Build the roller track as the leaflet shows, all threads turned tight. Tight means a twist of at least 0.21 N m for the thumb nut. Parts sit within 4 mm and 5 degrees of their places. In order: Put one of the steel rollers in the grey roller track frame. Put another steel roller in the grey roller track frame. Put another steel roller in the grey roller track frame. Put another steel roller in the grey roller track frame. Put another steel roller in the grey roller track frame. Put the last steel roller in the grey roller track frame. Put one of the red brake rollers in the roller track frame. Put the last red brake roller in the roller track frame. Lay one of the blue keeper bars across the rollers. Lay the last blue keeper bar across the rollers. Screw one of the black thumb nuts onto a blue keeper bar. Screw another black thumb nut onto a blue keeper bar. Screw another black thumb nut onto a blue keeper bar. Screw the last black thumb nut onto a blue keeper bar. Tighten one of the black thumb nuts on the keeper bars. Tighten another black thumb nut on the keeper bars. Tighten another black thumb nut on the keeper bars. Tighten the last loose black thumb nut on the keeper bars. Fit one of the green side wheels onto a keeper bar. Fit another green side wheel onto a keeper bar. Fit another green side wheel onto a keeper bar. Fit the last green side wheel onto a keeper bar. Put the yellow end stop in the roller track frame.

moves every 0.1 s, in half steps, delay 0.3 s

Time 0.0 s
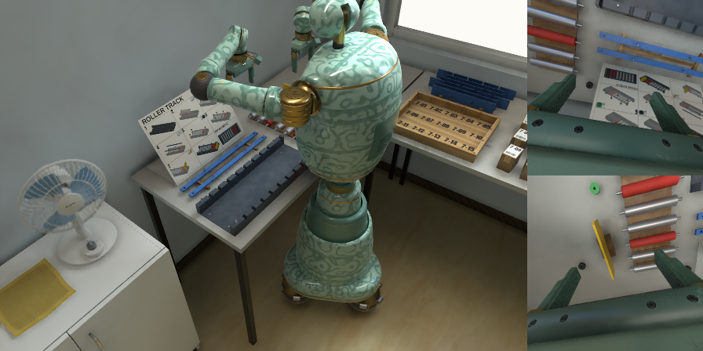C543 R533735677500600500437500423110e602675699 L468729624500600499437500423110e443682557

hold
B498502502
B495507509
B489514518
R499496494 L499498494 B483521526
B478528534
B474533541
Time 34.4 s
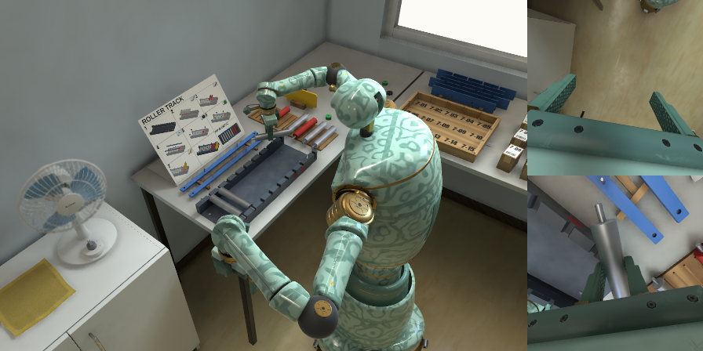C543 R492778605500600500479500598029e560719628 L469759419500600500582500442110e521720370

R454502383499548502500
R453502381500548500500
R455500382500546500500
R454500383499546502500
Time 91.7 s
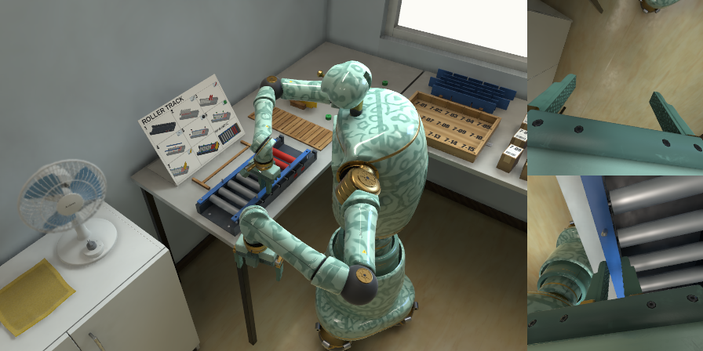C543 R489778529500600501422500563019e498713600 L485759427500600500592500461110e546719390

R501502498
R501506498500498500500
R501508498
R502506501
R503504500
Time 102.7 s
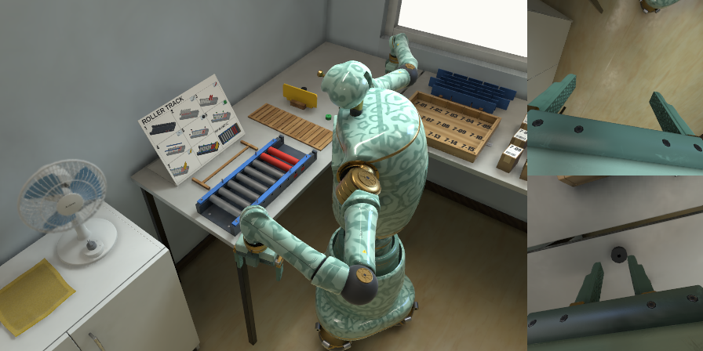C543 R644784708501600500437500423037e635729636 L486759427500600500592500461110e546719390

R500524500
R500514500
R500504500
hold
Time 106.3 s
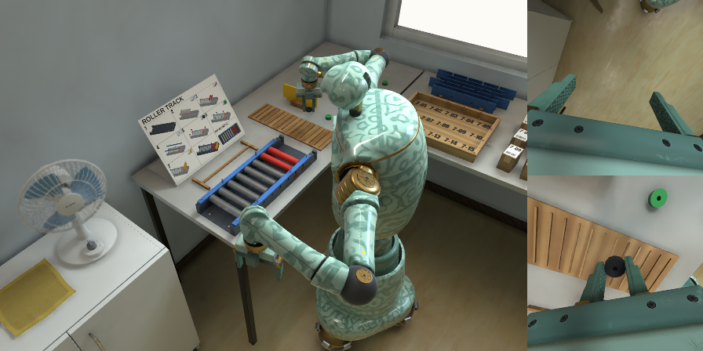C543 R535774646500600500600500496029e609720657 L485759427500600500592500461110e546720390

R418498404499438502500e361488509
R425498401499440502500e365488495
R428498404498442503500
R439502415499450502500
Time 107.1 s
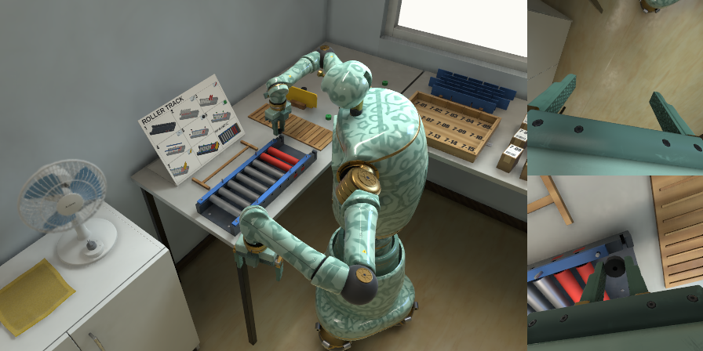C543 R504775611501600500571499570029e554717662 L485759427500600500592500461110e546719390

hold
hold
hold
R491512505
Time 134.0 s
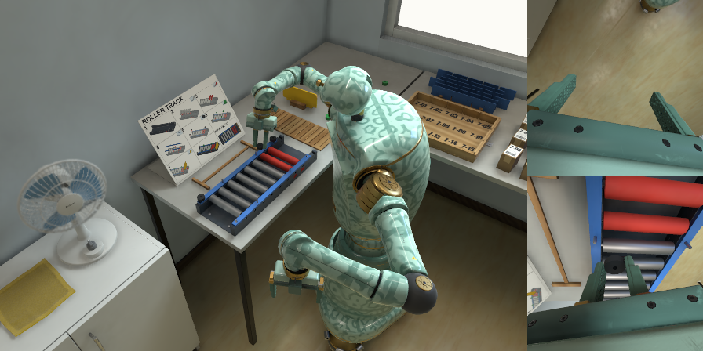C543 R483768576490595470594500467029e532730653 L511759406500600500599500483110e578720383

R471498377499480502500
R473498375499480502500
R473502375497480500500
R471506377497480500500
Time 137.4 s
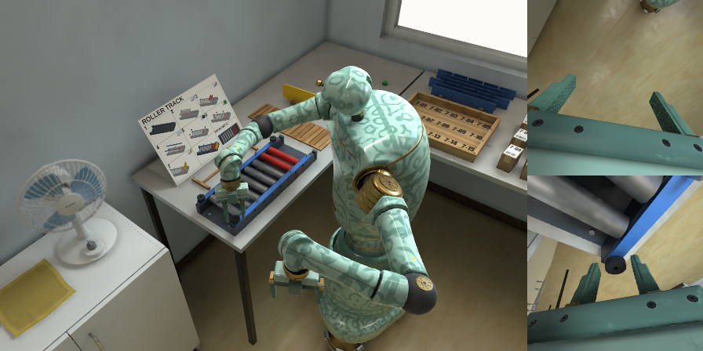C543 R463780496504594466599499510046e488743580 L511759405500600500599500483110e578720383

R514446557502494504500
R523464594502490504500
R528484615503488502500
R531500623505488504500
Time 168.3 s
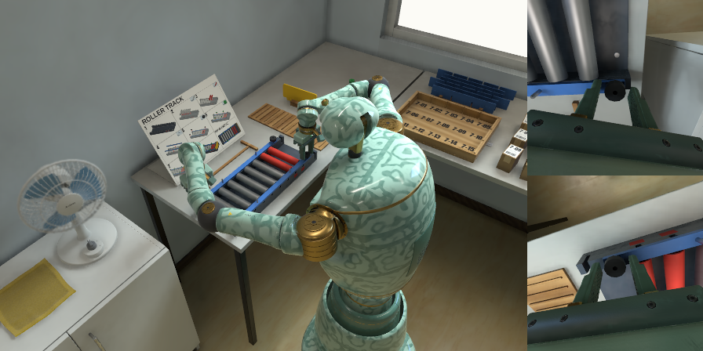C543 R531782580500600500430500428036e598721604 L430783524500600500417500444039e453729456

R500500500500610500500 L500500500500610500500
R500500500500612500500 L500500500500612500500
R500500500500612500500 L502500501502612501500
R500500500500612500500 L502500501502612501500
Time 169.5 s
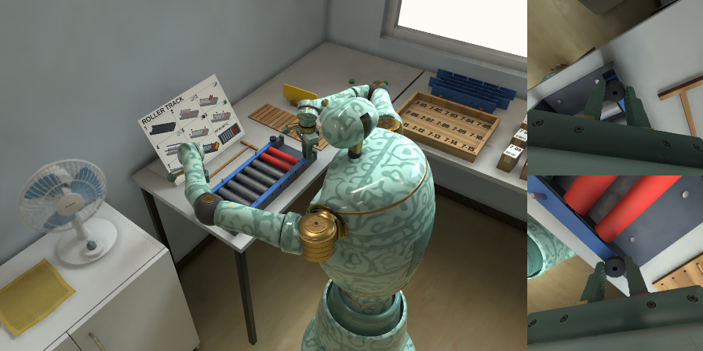C543 R531782580500600499474501597028e599728604 L430783524501600500494500600028e452721456

R500500500502612501500 L503498500500610500500
R500500500502612501500 L503498500500612500500
R500500500500612500500 L501498498500612500500
R500500500501612498500 L501498498500612500500
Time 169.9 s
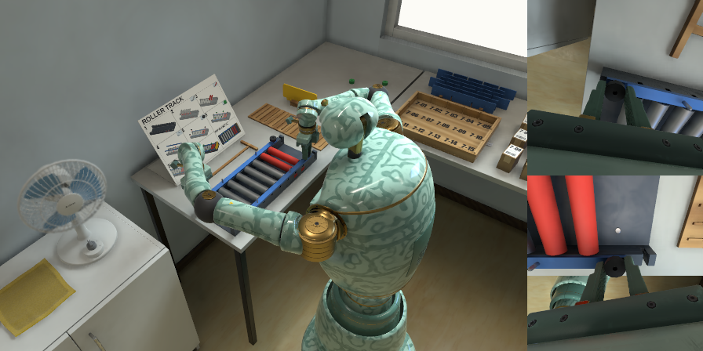C543 R531782580501600499553501585028e599731603 L430783524501600500569500572028e452719456

R500500500501612498500 L501498498500612500500
R500500500501612498500 L501498498500612500500
R502500501501612498500 L501498498500612500500
R502500501501612498500 L501498498502612501500
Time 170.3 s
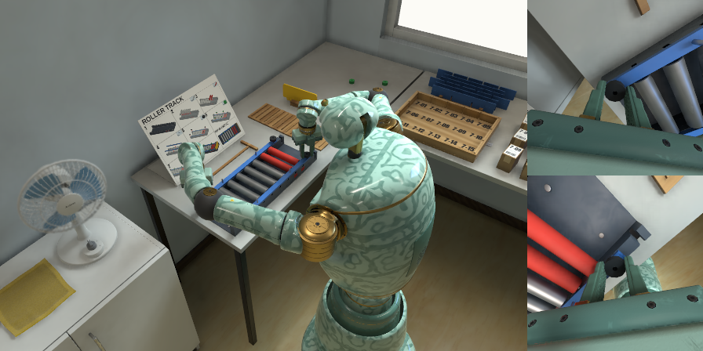C543 R531782580500600499596500529028e599734603 L430783524501600500600499509028e453717457

R502500501501612498500 L501498498502612501500
R502498501501612498500 L500498500502612501500
R502498501501612498500 L500498500500612503500
R502498501500604500500 L500498500500604503500
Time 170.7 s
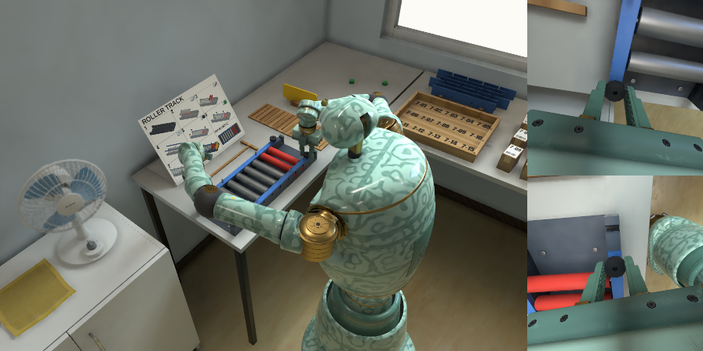C543 R531782580499600499581500441028e599738602 L430783524501600499567499425028e453715457

R500498500500566500500 L500498500502566501500
R500498500500526500500 L500498500502526501500
hold
hold
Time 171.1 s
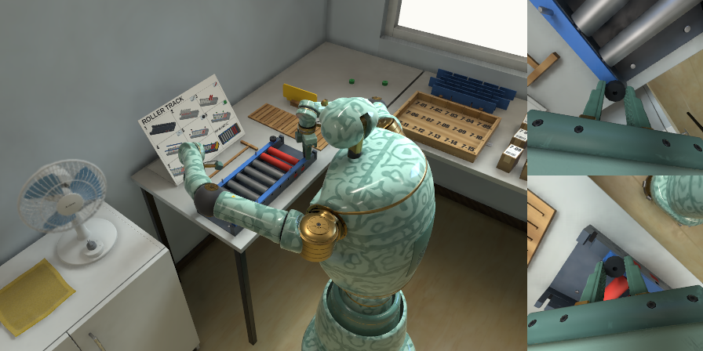C543 R531782580500600500522500403028e598743601 L430783524501600499502499400028e453713457

R502498501500482500513 L500498500500482500513
R502498501500462500500 L500498500500462500500e500510497
R501500498498432499500 L500498500500434500500
R500500497500408500500 L500500497502410501500
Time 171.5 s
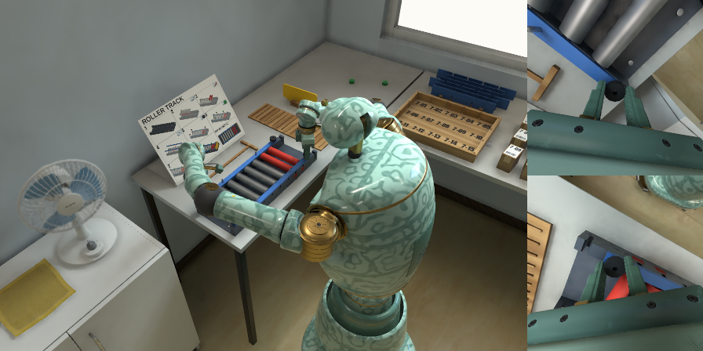C543 R531782580500600500502500400028e598744600 L430783524500600499481499402028e453713457

R501500498500394500500 L501500498500398500500
R503498500500392500500 L503500500500396500500
R501498498500392500500 L502498501500394500500
R501498498500394500500 L500498500500396500500
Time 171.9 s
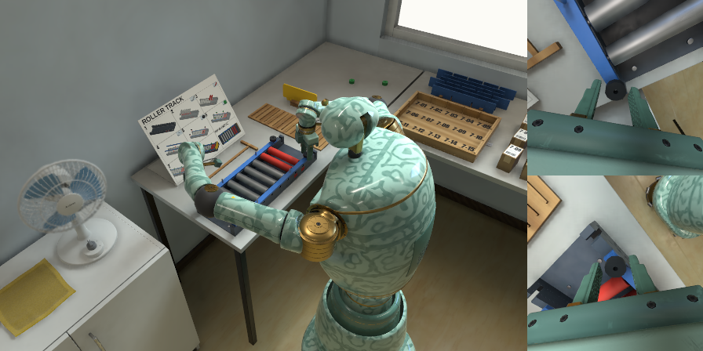C543 R530782580500600500546500411041e599741601 L430783524500600499526499404041e453715457

R500498500500392500500 L501498498500394500500
R500498500500394500500 L501500498500396500500
R501498498500392500500 L501500498500396500500
R501500498498392499500 L500498500500396500500
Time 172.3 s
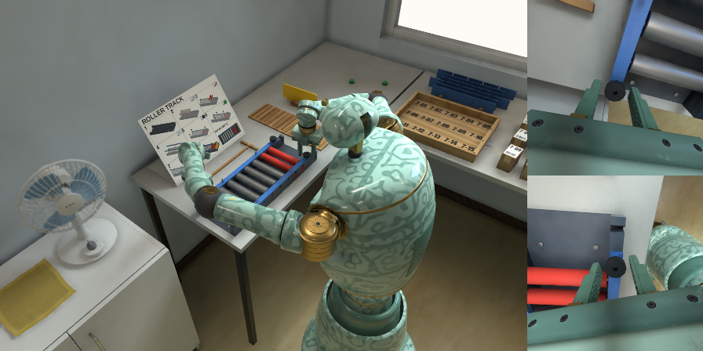C543 R531782580500600500592500462041e599736602 L430783524501600499581499441041e453716457

R500500500498392499500 L500498500500394500500
R500498500499394502500 L501498498500394500500
R503498500499394502500 L501500498500396500500
R503498500500394500500 L501500498500396500500
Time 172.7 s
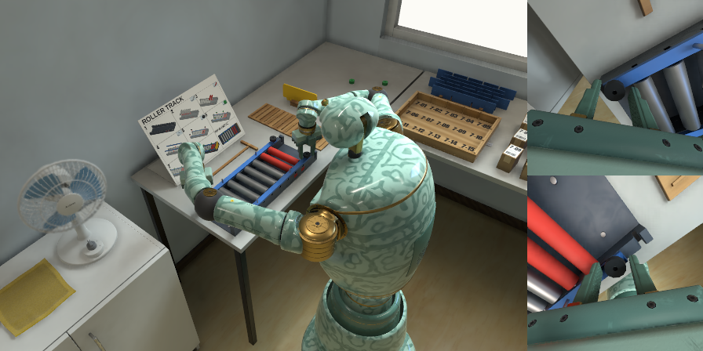C543 R531782580500600500592500539041e599732603 L430783524501600499599499513041e453718456

R500498500500392500500 L500500500500394500500e500518497
R498500499500392500500 L500498500500396500500
R501500498500392500500 L500498500500396500500
R501498498499392502500 L501498498500396500500
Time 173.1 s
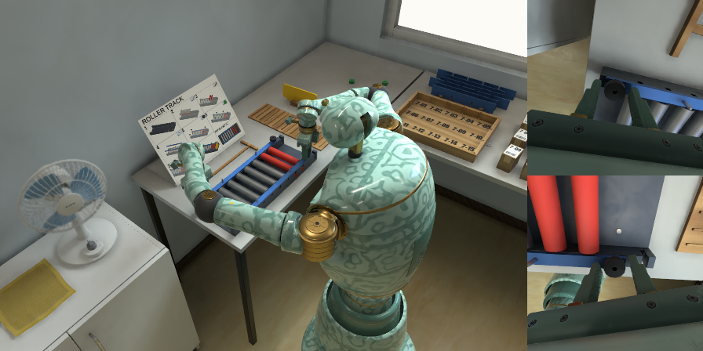C543 R531782580501600499529500596041e599729604 L430783524501600500554500584041e453719456

R501498498499394502500 L501500498500396500500
R500498500500392500500 L501500498500394500500
R500498500500392500500 L500500500500394500500
R500498500500392500500 L500498500500396500500
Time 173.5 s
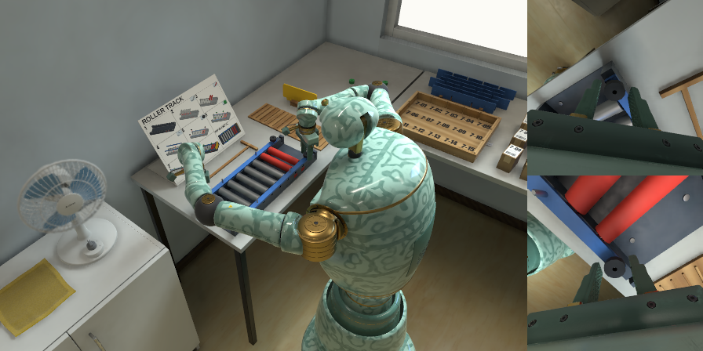C543 R531782580500600500452500588041e599727604 L430783524501600500480500598041e452722455

R503500500500394500500 L503498500498396499500
R503500500500394500500 L503498500501396498500
R500498500500392500500 L501500498500394500500
R501498498500392500500 L500500497500402500500
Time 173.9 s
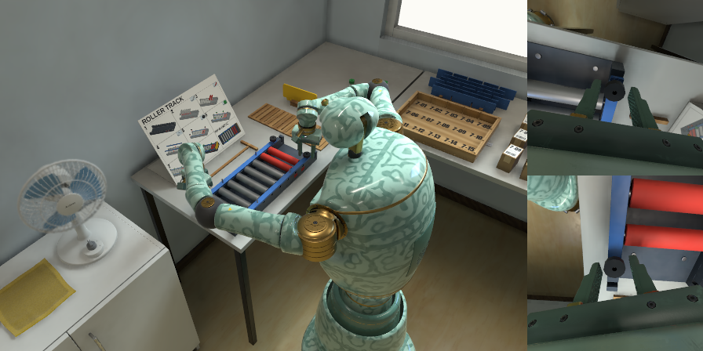C543 R531782580500600500404500527041e599724604 L430783524500600500417500556041e453725455

R500498500500392500500 L500500500500438500500
R500500500500400500500 L500498500500478500500
R501498498500438500500
R501498498500476500500
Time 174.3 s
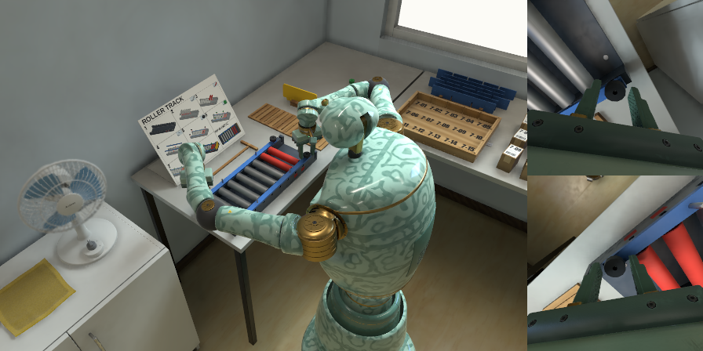C543 R531782580500600500413500451041e599722604 L430783524500600500401500484041e453727455

hold
hold
R500500500500518500460 L501500498500516500460
R500502500500538500500 L501500498500538500500
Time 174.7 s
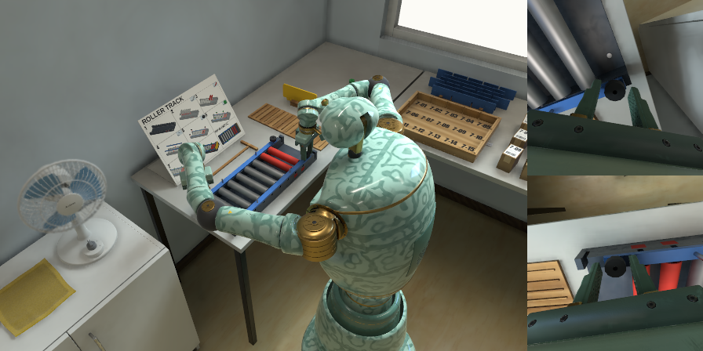C543 R531782580500600500445500416041e599721604 L430783524500600500403500474041e453728456

R501500498501570498500 L501500498500570500500
R501500498501596498500 L500500500500596500500
R501500498500610500500 L500500500500610500500
R501500498500612500500e498508499 L500500500502612501500
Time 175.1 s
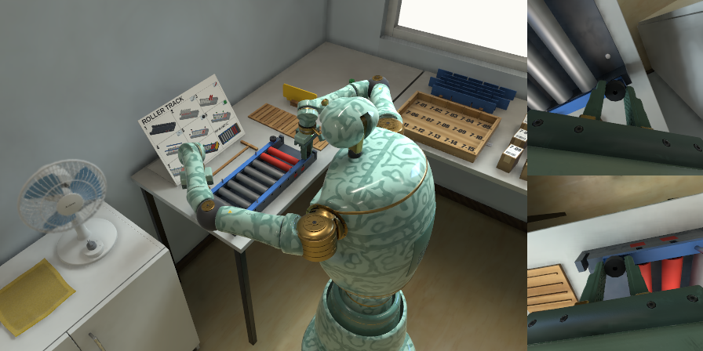C543 R531782580500600500435499424029e599721604 L430783524500600500401500487028e453727455

R501500498500612500500 L500500500502612501500
R501500498500614500500 L500500500502612501500
R500500500500612500500 L500500500502612501500
R500500500501612498500 L500500500502612501500
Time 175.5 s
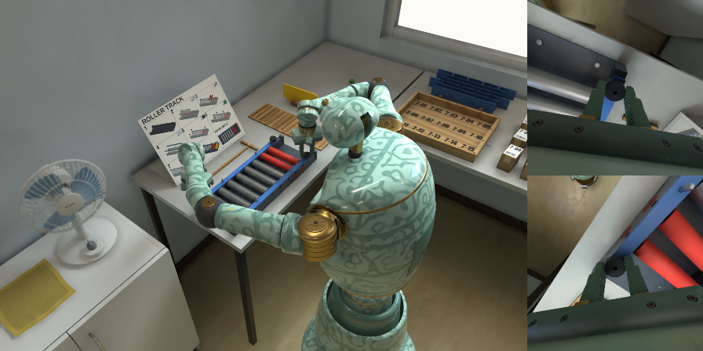C543 R531782580500600500401500488029e599723604 L430783524501600500419500558028e453724455

R500500500501612498500 L500500500502612501500
R500500500500612500500 L500498500502612501500
R500500500500612500500 L500498500502612501500
R500500500500612500500 L501498498502612501500
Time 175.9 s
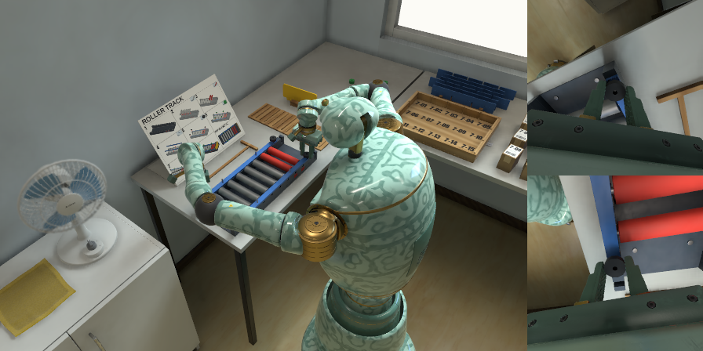C543 R531782580500600500424500565029e599726604 L430783524501600500488500599028e453721456

R500500500500612500500 L501498498502612501500e498498496
R500500500500612500500 L501498498500612500500
R500500500500612500500e498508499 L501498498500612500500
R499500502500612500500 L501498498500612500500
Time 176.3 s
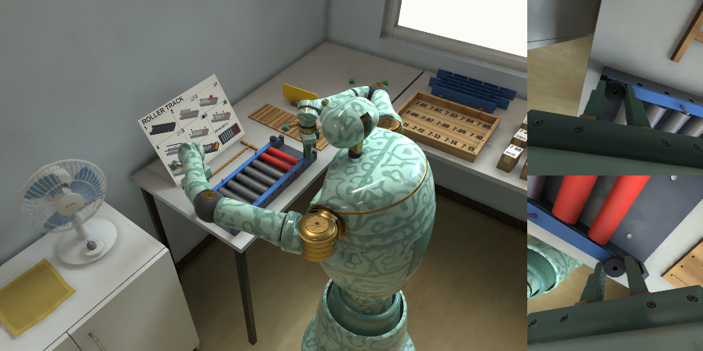C543 R531782580500600499486501599029e599729604 L430783524501600499556500583028e453719456

R499500502500612500500 L501498498500612500500
R499500502500612500500 L500498500500612500500
R499500502500612500500 L500498500500612500500
R499500502501614498500 L500498500500612500500
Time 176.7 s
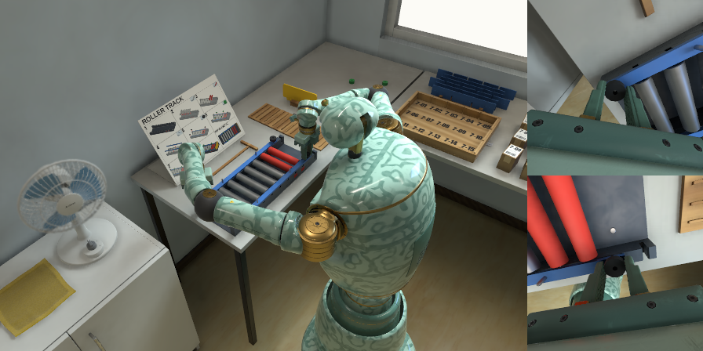C543 R531782580500600499571501571029e599731603 L430783524501600499600499505028e453718456

R499500502501612498500 L501498498502610501500
R502500501501612498500 L500498500502612501500
R502500501501612498500 L500498500502612501500
R502500501501612498500 L500498500502612501500
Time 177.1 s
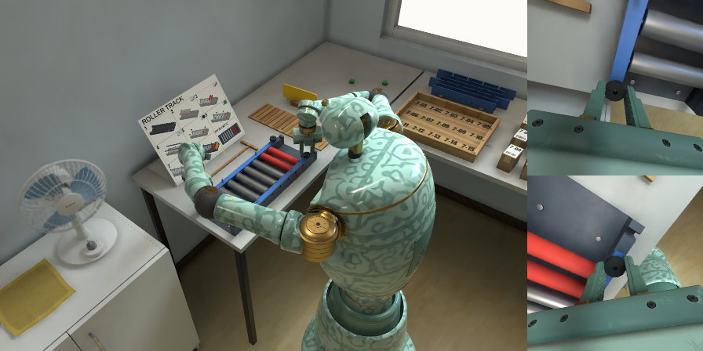C543 R531782580500600499600500496029e599735603 L430783524501600499572499430028e453716457

R502500501501614498500 L500498500502614501500
R502500501500606500500 L500498500502606501500
R502500501500566500500 L500498500502566501500
R502500501500524500500 L500498500500524500500
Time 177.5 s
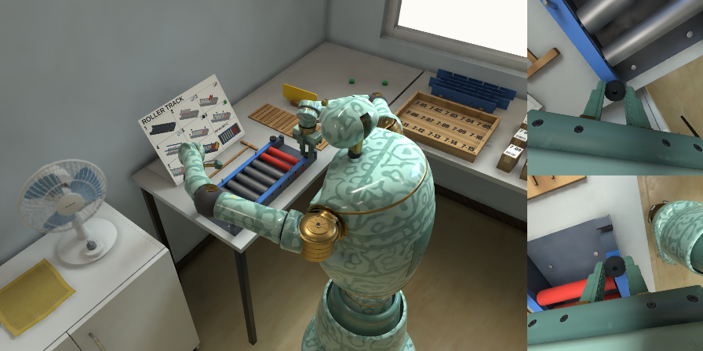C543 R531782580500600500566500425029e599739602 L430783524501600499498499400028e453714457

hold
hold
R502500501500484500512 L500498500500484500513
R502500501500462500500 L500498500500462500500
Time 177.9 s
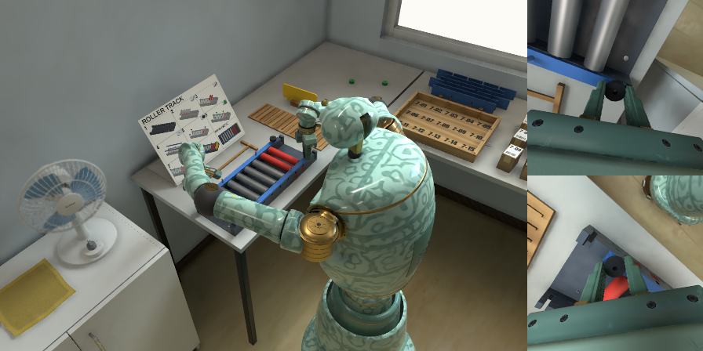C543 R531782580500600500521500402029e599742601 L430783524500600499450500413028e453713457

R502500501500430500500 L500498500500432500500
R501498498500404500500 L503498500500408500500
R500498497500394500500 L501498498500394500500
R501498498500392500500 L501500498500392500500
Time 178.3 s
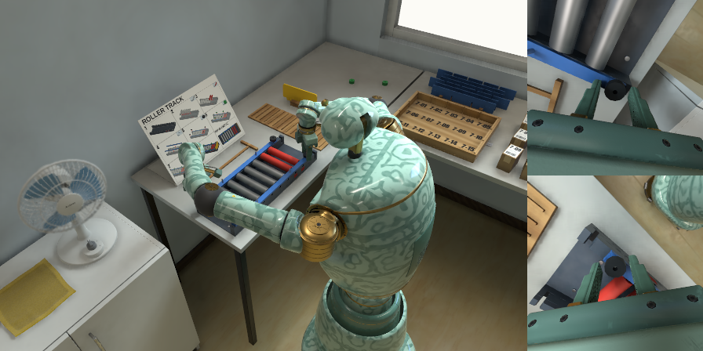C543 R531782580500600500528500404041e599741601 L430783524500600499457499410041e453713457

R501498498500392500500 L501500498500392500500
R501498498500392500500 L503498500500392500500
R501500498500390500500 L501498498500392500500
R500500500500390500500 L501500498500392500500e498516496
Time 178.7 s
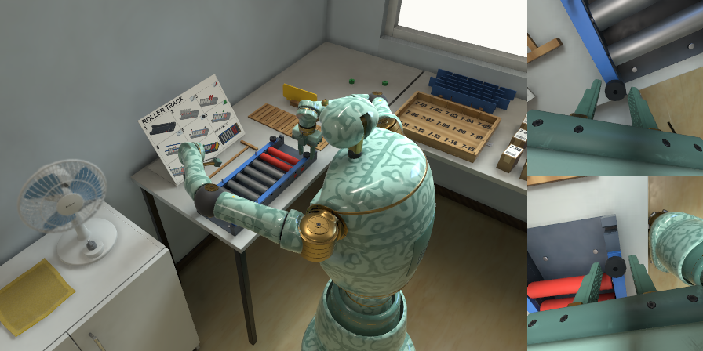C543 R531782580500600500582500443041e599737602 L430783524500600499523499403041e453714457

R500498500500392500500 L500500500501392498500
R500498500500392500500 L500500500500392500500
R503498500500392500500 L501498498500392500500
R502498501500392500500 L503498500500392500500
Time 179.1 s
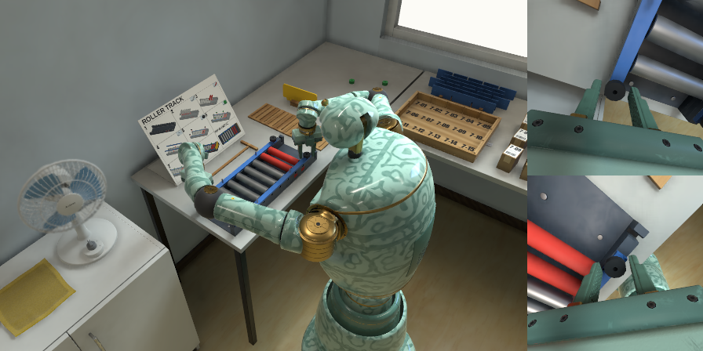C543 R531782580500600500596500529041e599733603 L430783524501600499590499457041e453716457

R501498498498392499500 L501498498500392500500
R498500499498392499500 L500500500500392500500
R501500498499392502500 L500500500500392500500
R501498498499390502500 L501498498500392500500
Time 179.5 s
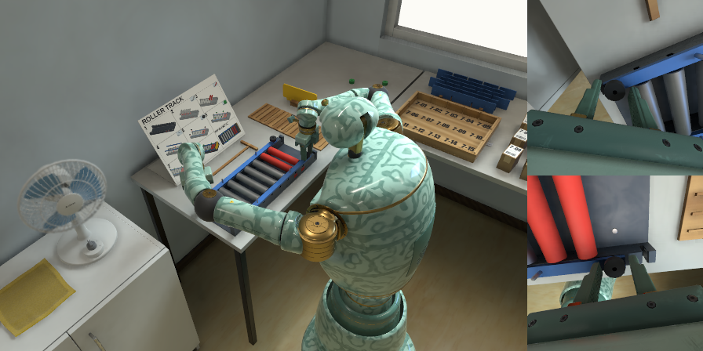C543 R531782580500600500546500589041e599730604 L430783524501600500594499534041e453718456

R501498498500392500500 L501498498500392500500
R500498500500392500500 L500500500500392500500
R500500500500392500500 L500500500500392500500
R502500501500390500500 L503498500500392500500
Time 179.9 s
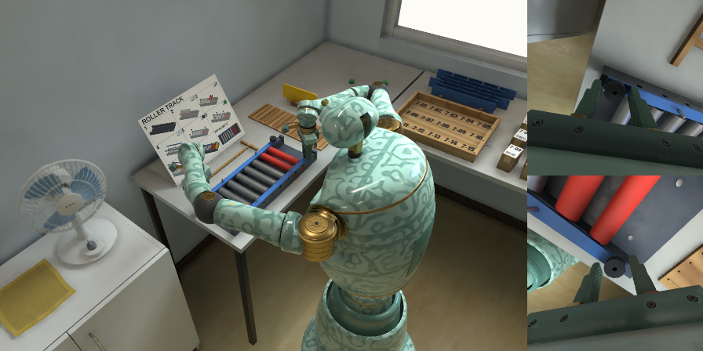C543 R531782580500600499468501595041e599727604 L430783524501600500541499591041e452720455

R501498498500392500500 L501498498501392498500
R501498498500392500500 L501500498500392497500
R500498500500390500500 L501500498498392499500
R500498500498392499500 L502498501500394500500e503520502
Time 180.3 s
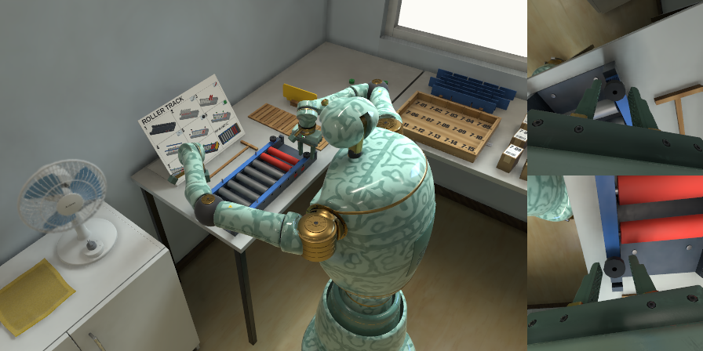C543 R531782580500600500415500552041e599725604 L430783524500600500473500596041e452722455

R501500498498392499500 L500498500500392500500
R501500498500398500500 L501500498500392500500
R500498500500436500500 L501500498500392500500
L501498498500400500500
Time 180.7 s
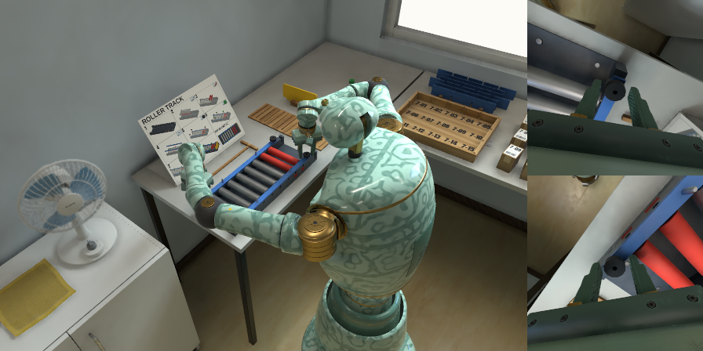C543 R531782580500600500406500466041e598722604 L430783524500600500408500540041e453725455

L501500498498436499500
hold
hold
hold
